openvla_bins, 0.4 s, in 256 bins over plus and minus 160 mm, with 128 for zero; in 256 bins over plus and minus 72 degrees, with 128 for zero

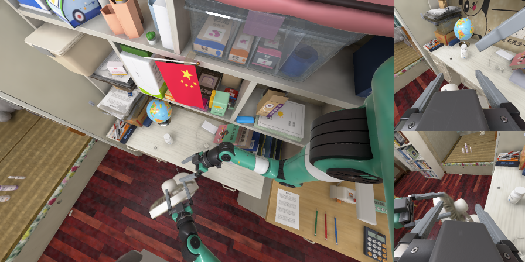R -65 190 629, -74 45 50, 3 -73 69, 80. L -103 282 649, -35 -52 78, 91 -38 16, 80. Base. Camera 971, 0 -36 -93

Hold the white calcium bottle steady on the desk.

130 130 128 128 129 127 255 130 128 129 128 129 129 255 128 128 128
